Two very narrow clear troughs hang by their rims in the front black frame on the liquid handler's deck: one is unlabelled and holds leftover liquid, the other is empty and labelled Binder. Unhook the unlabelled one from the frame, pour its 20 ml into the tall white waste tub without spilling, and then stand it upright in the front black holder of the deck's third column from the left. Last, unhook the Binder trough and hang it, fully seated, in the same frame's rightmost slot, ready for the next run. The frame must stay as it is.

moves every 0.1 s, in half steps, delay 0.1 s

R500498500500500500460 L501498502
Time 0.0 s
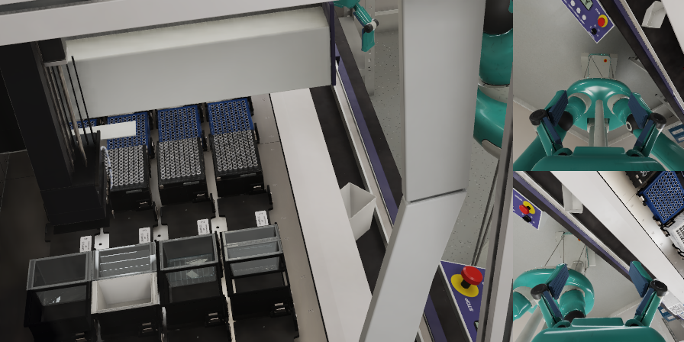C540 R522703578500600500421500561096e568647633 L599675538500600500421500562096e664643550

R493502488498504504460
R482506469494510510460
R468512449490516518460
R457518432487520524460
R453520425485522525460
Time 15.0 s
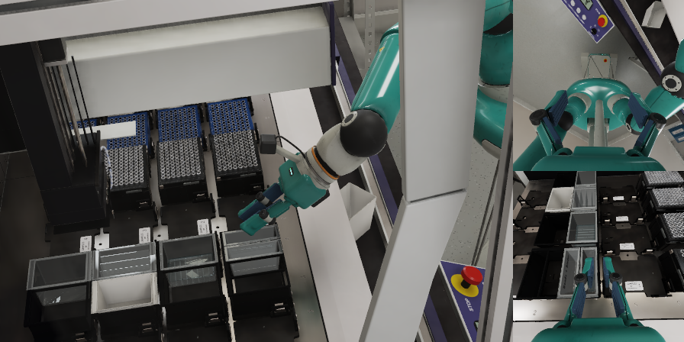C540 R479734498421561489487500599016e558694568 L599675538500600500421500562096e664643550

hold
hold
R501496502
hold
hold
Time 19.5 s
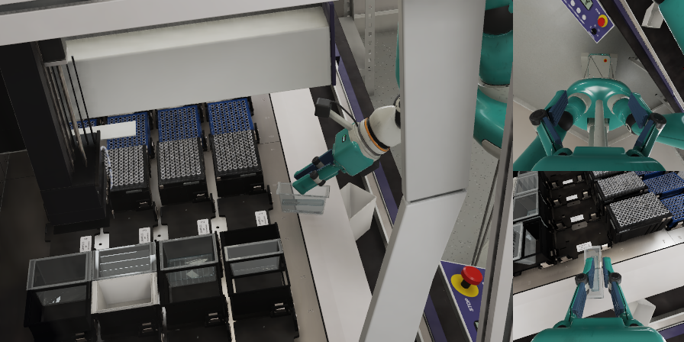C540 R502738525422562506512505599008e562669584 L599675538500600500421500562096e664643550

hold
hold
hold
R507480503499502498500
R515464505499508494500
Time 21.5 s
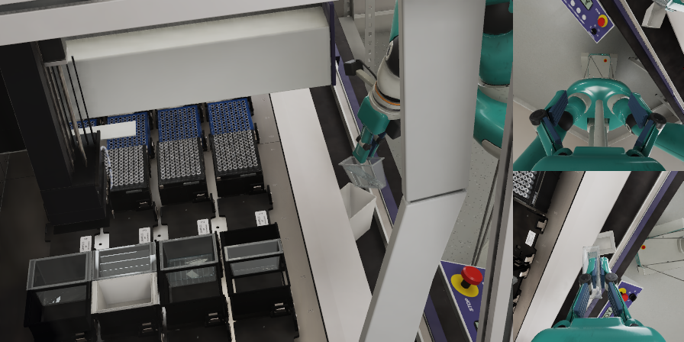C540 R529734536475595520583511556004e564661591 L599675538500600500421500562096e664643550

R513516506491528496500
R509512504493520497500
R507508503496514498500
R504502502497508499500
hold
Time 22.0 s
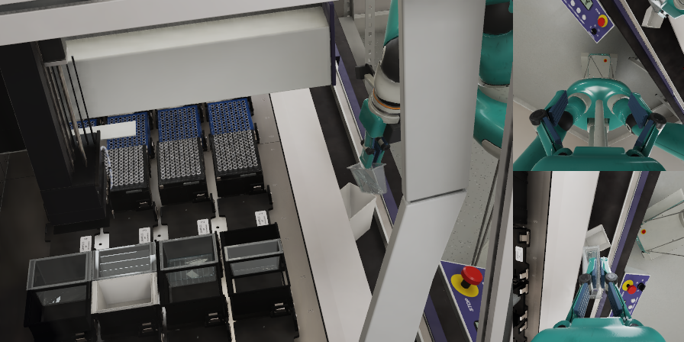C540 R531737536481596519591511540004e563662592 L599675538500600500421500562096e664643550

R500496500
hold
hold
hold
hold
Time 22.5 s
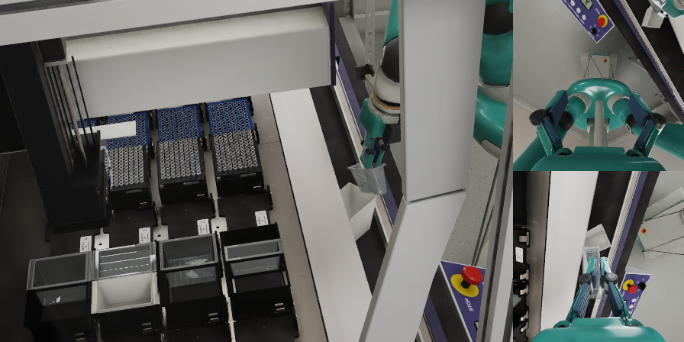C540 R531737536481596518591511540004e563661592 L599675538500600500421500562096e664643550

hold
hold
hold
hold
R498504501492508495500
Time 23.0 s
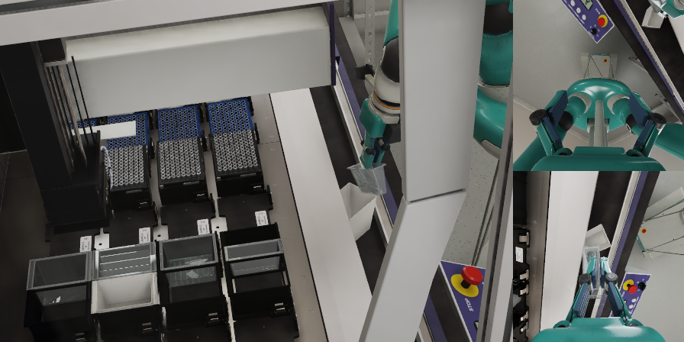C540 R531737536480596518591511540004e563662592 L599675538500600500421500562096e664643550

R497512502484514493500
R493518504479520492500
R494522506476522491500
R494522506473520490500
R495520508472518491500
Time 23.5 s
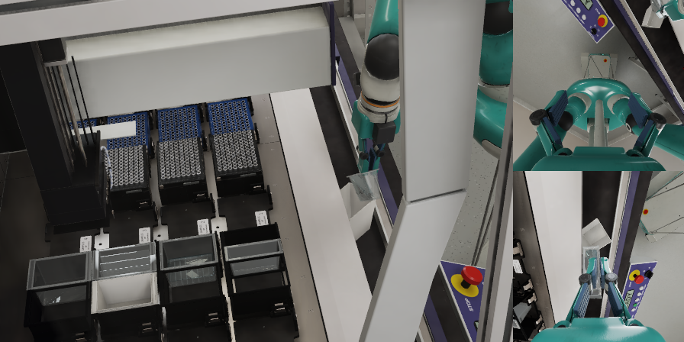C540 R530743537490599502597509521004e560660599 L599675538500600500421500562096e664643550

R496516509472514491500
R496512509472508491500
R497508511473502493500
R499506510473500493500
R499504510473500493500
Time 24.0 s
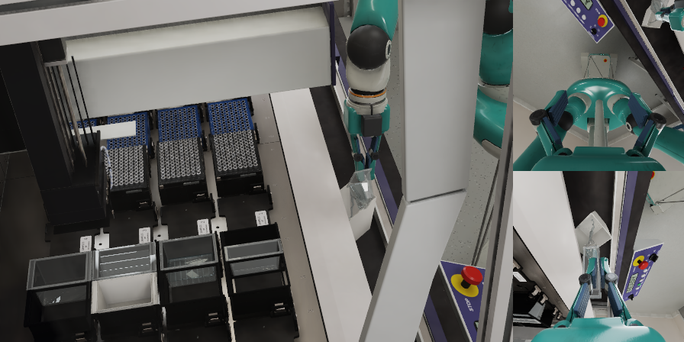C540 R529747539497597476599506513004e558656611 L599675538500600500421500562096e664643550

R497504511473500493500
R498506513473500493500
R498506513473500493500
R498506513473500493500
R497504511473500493500
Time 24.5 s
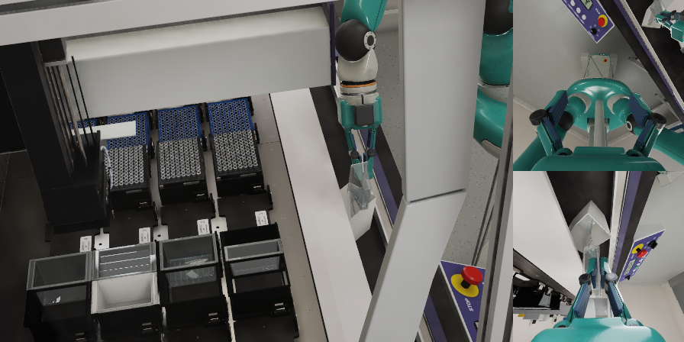C540 R528749542503588452599503511004e556655620 L599675538500600500421500562096e664643550

R499504510473500493500
R497504511473500493500
R498502513473498493500
R497500511470498492500
R497500511468500493500
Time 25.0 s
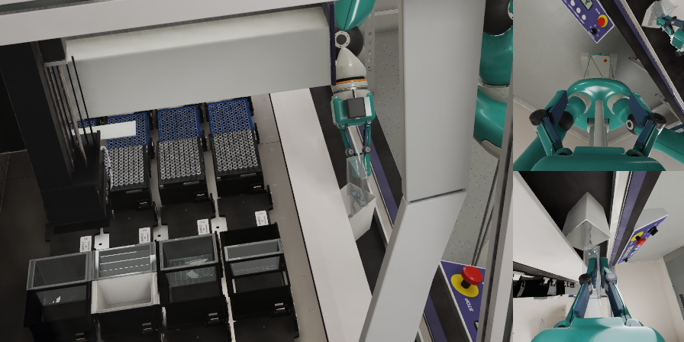C540 R528751546509573432599499511004e552657626 L599675538499600500421500562096e664643550

R497500511468500493500
R496498509471500494500
R497498507476500495500
hold
hold
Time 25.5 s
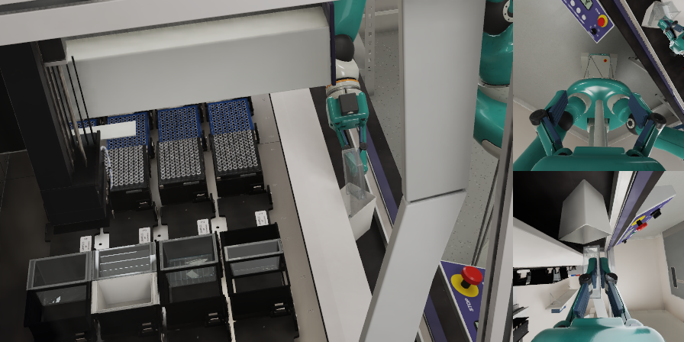C540 R527751548511555417599496511004e547661629 L599675538500600500421500562096e664643550

R500498500500500500500
hold
hold
hold
hold
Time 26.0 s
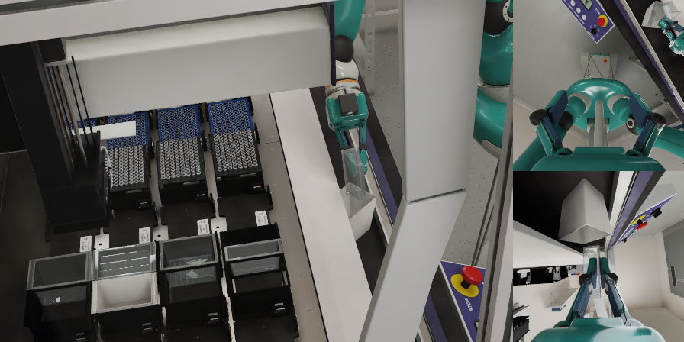C540 R527751548511555417599496511004e547661629 L599675538500600500421500562096e664643550

R502484496508492502500
R501472490516486504500
R500464484523482507500
R500462481527478510500
R499460482528476511500
